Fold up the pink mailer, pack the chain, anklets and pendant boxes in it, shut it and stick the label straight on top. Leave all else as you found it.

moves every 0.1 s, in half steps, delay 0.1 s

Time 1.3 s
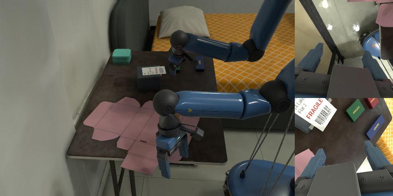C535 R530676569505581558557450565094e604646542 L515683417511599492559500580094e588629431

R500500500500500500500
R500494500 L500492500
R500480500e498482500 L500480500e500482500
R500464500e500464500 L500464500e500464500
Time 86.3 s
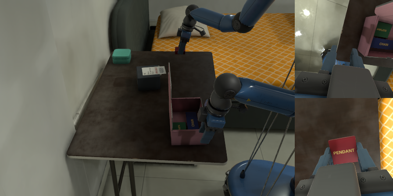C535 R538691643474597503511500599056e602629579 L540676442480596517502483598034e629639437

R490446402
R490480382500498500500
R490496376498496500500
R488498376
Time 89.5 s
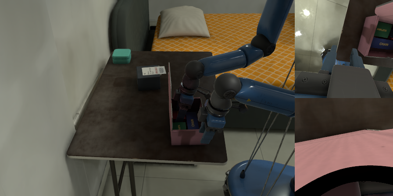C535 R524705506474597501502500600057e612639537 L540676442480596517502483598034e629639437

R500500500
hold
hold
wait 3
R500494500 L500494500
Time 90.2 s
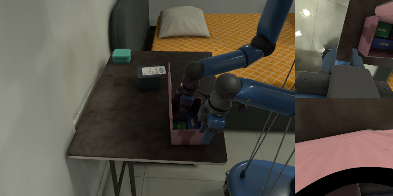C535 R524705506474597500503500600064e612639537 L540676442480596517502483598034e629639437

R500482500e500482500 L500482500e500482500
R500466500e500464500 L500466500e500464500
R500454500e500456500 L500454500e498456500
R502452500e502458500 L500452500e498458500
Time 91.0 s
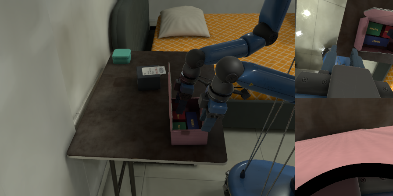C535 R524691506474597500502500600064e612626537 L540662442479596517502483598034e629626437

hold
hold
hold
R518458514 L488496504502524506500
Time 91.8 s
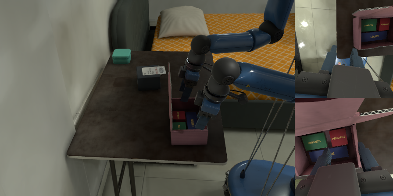C535 R531679513474597500502500600064e621626541 L536661443478594526531481593034e626624436

R558460584484516484496 L474492508506556514500
R526468554476526474500 L474492508506556514500
R496478520468532466496 L474494506506556516500
R480482502464536464500 L474496506506556516500
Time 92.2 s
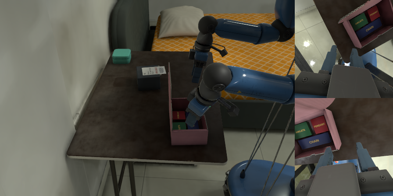C535 R543670530484598491514511598056e630626545 L531659445482590539570483570034e618622434

R474482498464536464496 L474494506506556514500
R474480496464536464500 L476492506506556514500
R474478496464536464496 L478492508506554516500
R472478496464536466500 L472492516506554516500
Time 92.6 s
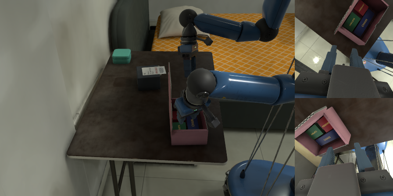C535 R538666529505594465545529584048e614625545 L525658446491586550594490533034e608618431

R472476496464536466496 L466494522504550514500
R470476496464536464500 L462500530504532508500
R468478496464534464496 L464504532502512504500
R466476496464536466500 L480502520
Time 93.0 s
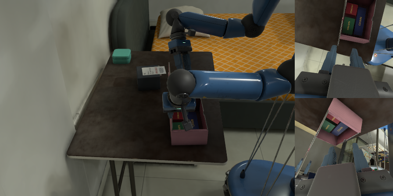C535 R532661528515577438574532558040e601622550 L517657451501584555600499499034e596611431

R468474496464536466497
R468474498464536466500 L502498500
R466474498464536466500
R464472496464536466500
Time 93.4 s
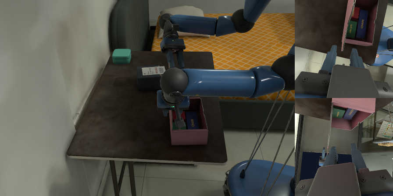C535 R524656528513552415594521527033e593618555 L515657454501584555600500498034e593610432

R464468494466534468500
R474462486476524478500
R488460476488512488500
R498474482496506496500
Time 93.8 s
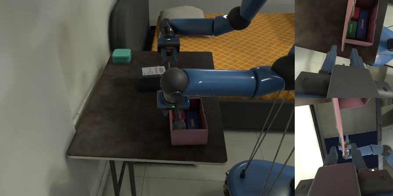C535 R517649526500528404600502501033e591617557 L515657454501584555600500498034e593610431

R500490494498502500500
R500498500
R500500500500500500500
hold
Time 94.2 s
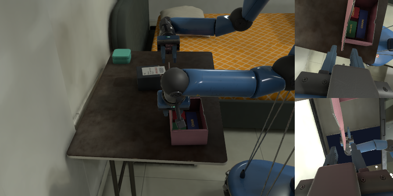C535 R516645524498526403600500498033e592618556 L515657453501584555600500498034e593610431

hold
R500504482 L500520512
R500508464 L500542524500500498466
R498510458 L502546526
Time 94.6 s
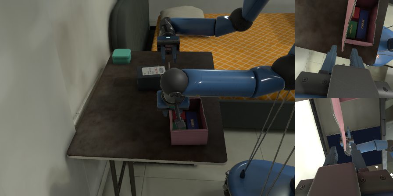C535 R516646522498526403600500498033e593618556 L514659455501584555600500498034e593610432

R498510458500500498466 L500538522
R498510460 L500522514
R500508468 L500506504
R502504482
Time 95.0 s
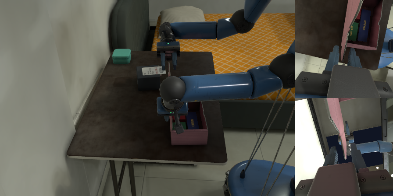C535 R515648513499526403600499498030e593619552 L515667459502584555600499498017e593610434

hold
hold
hold
hold
R506500500500500524500
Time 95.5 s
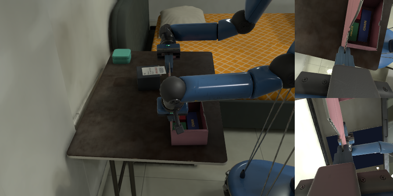C535 R516649510499526403600499498002e594619552 L515667459502584555600499498002e593610434

R512500500500500548500
R516502500500500556500
R514504500500500556500
R514506500500500556500
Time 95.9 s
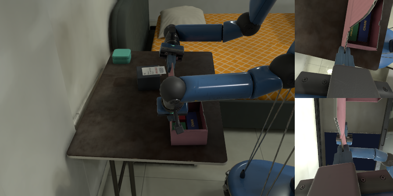C535 R518649510491525404596527498002e600621551 L515667459501584554600500498002e593610434

R512506500502500556500
R512508500502500556500
R510510500500500556500
R510510500500500558500
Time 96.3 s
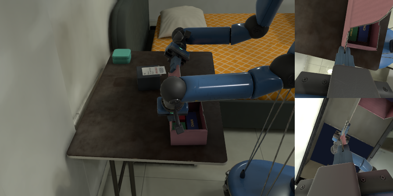C535 R521651510481520404577564499002e608624549 L514667459501584554600500498002e593610434

R508510500502500556500
R506512500502500556500
R506512500502500556500
R504512500502500558500
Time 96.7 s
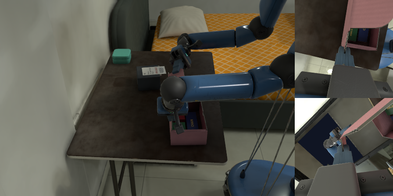C535 R522653510475511404544590499002e612625549 L514667459501584554600500498002e593610434

R504514500502500558500
R502512500502500556500
R500512500502500556500
R498512500500500556500
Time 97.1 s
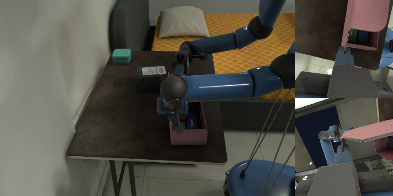C535 R523657510472501404502600500002e611624549 L514667459501584554600500498002e593610434

R498512500500500556500
R496512500502500558500
R496510500502500550500
R500500500500500510500
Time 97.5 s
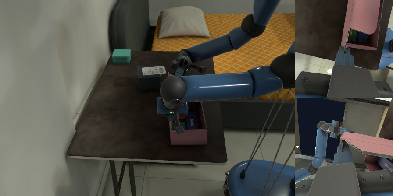C535 R523660510475490404461592501002e603622551 L515667459501584554600500498002e593610434

R504490500500500468500
R508486500500502450500
R506484500498502448500
R502484500498500448500
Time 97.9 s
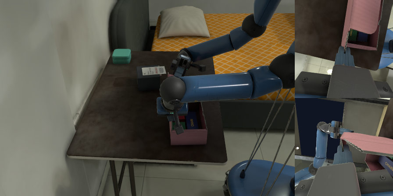C535 R523659510473494404474597501002e606623550 L514667459501584555600500498002e593610434

R500484500498500448500
R498486500498502446500
R498486500498500450532
R500492500498500470500
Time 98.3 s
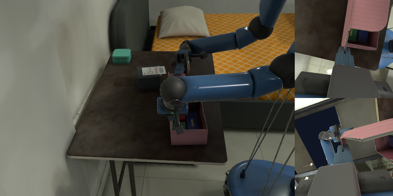C535 R523655510473505404515599500002e612625549 L515667459502584555600499498002e593610434

hold
hold
hold
hold
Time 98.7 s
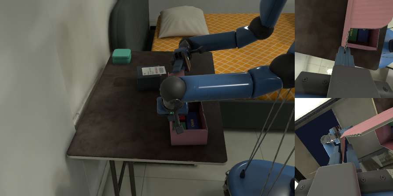C535 R523654510474507404529596500024e612625549 L515667459502584554600499498002e593610434

hold
hold
R500498500
hold
R500496500
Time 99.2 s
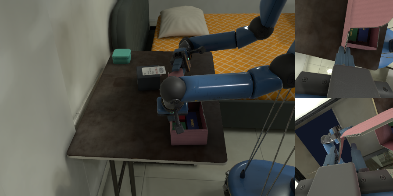C535 R523654510474507404528596499034e612625549 L515667459502584554600499498002e593610434

hold
hold
hold
R510496532500500494500
R516492562502498492500
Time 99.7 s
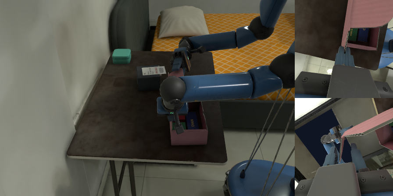C535 R523654510474507404528596499034e612625549 L515667459502584554600499498002e593610434

R514490560508490506500
R506490544514480522500
R500496528520472534500
R496498516524466542500
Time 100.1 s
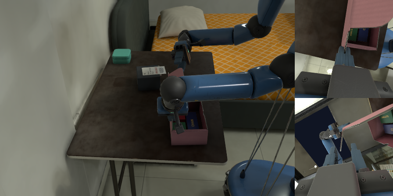C535 R526652522480512403523597507034e609624552 L515667459502584554600499498002e593610434

R496498512526466546500
R494500510524466546500
R494500510524466546500
R494498512526466546500
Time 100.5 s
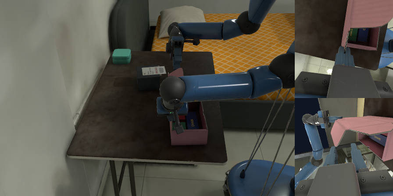C535 R525652525499526404486595526034e599620555 L515667459502584554600499498002e593610434

R492500514524466546500
R492500514524466546500
R492500514524466546500
R490500516524466546500
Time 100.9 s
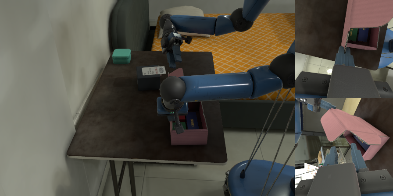C535 R523652528511546412446577534034e593618556 L515667459502584554600499498002e593610434

R490500516524466546500
R488500514524466546500
R488500514524466546500
R486500516524466546500
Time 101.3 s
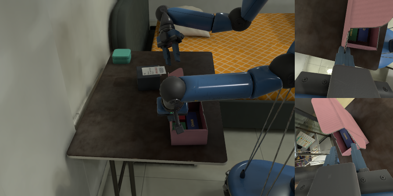C535 R520653532512566425416546527034e590617555 L515667459502584554600499498002e593610434

R486500516524466546500
R486502512524468544500
R490516498518476532500
R494528488510486520500
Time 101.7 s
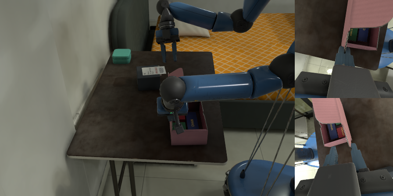C535 R517653535504581442401510508034e592618552 L515667459502584554600499498002e593610434

R498522490504494510500
hold
R500500500500500500500
R500498500
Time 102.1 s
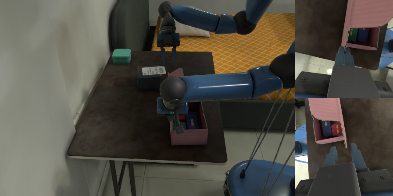C535 R516657533500584446400501502034e594619551 L515667459502584554600499498002e593610434

R500502498
R498520486
R498538474500498500466
R498544470
R498540474
